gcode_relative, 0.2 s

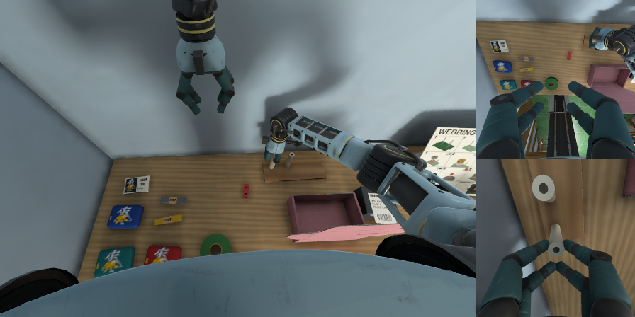R 515 -177 910, 1 5 -100, -98 19 0, 15, tips 19 -15 131, 19 17 132, -19 7 128, -19 -6 129. L 442 30 1296, -12 0 -99, -3 -100 0, 36, tips 18 26 131, 19 -26 131, -19 -26 131, -19 26 131. Base. Camera 121 -7 1603, 49 -4 -87, -9 -100 0

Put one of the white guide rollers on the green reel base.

T1 G91 G1 X0.0 Y0.0 Z0.0 A0.0 B0.0 C0.0 S0.4
T1 M100 (thumb) 0.0 4.1 -2.1
T1 M100 (index) 0.0 -6.4 -4.1
T1 M100 (middle) 0.0 -5.9 -2.6
T1 M100 (ring) 0.0 6.0 -4.5
T2 G91 G1 X0.0 Y0.0 Z0.0 A0.0 B0.0 C0.0 S36.0
